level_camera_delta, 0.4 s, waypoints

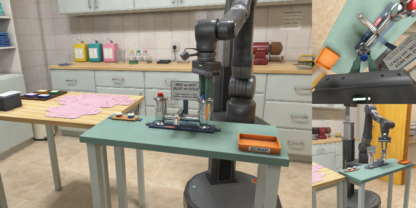R 175 217 889, 0 100 0, -46 0 89, 21. Camera 1175, -1 27 96, 100 3 0

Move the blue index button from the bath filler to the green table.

R499478499500500500491
